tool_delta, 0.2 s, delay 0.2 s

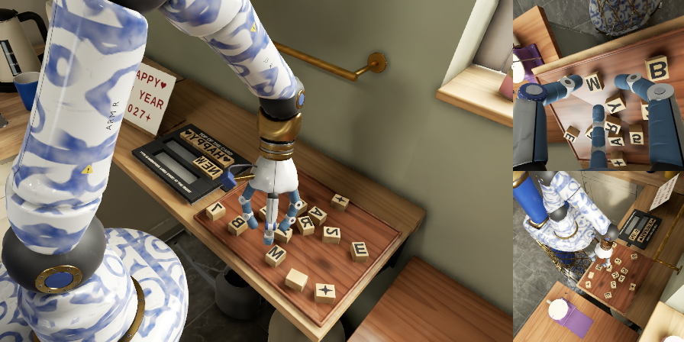R 46 525 447, -3 96 -29, 5 29 96, 48, tips 0 -32 146, 28 16 147, -28 16 147. Base. Camera 605, 3 65 76, 100 -4 0

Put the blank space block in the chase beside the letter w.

R448434533504508530501t500500500i500500500m500500500 B500500500
